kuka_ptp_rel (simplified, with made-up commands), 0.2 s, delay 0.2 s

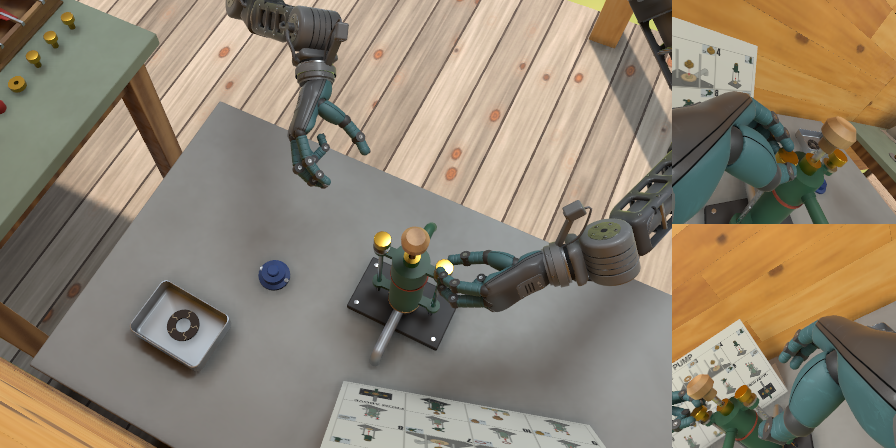R joints 6 29 -27 141 5 -64 99, 475 -61 274, 42 79 -45, 88 -47 1, 70, tips 15 4 124, 24 89 125, 6 90 125, -10 40 66. L joints 32 49 -33 96 106 -48 18, 565 148 233, -21 -86 -47, -97 25 -1, 16, tips 16 -39 123, 24 -68 124, 6 -73 125, -10 -41 60. Torso joints 333. Base. Camera 984 139 1174, -41 -17 -90, -34 94 -3

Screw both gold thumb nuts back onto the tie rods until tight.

R: PTP_REL {A1 -0.07, A2 0.11, A3 0.09, A4 0.07, A5 0.08, A6 0.02, A7 -0.01}
R: GRIP(70.3)
L: PTP_REL {A1 3.95, A2 -3.48, A3 -0.93, A4 -6.86, A5 2.32, A6 -8.28, A7 -5.64}
L: GRIP(1.0)
L: SET_ring({ring_x 0.0, ring_y -0.9, ring_z -1.6})
